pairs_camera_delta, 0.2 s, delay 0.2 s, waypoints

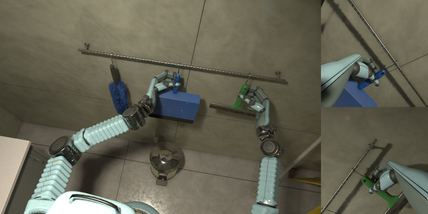R 337 -54 1056, -84 -49 24, 53 -67 51, 16, tips 17 72 128, 24 105 128, 7 104 127, -11 103 122, -28 127 106. L 67 -103 1071, 99 -7 9, 11 76 -64, 15, tips 16 -74 125, 24 -105 127, 7 -107 128, -11 -109 123, -28 -126 106. Camera 2118, 2 -41 -91

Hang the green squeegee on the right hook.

R: position x=-1 y=+0 z=-1 rotation rx=+1.2 ry=+0.0 rz=+0.0 grip=-15 thumb thumb_x=+0 thumb_y=+3 thumb_z=-1 index index_x=+0 index_y=-2 index_z=-1 middle middle_x=+0 middle_y=-1 middle_z=+0 ring ring_x=+0 ring_y=-1 ring_z=+0 little little_x=+0 little_y=+0 little_z=+0 | L: position x=+0 y=+0 z=-1 rotation rx=+1.8 ry=+0.3 rz=-0.3 grip=-15 thumb thumb_x=+1 thumb_y=-3 thumb_z=+0 index index_x=+0 index_y=+2 index_z=+0 middle middle_x=+0 middle_y=+2 middle_z=+0 ring ring_x=+0 ring_y=+1 ring_z=+0 little little_x=-1 little_y=-1 little_z=+0
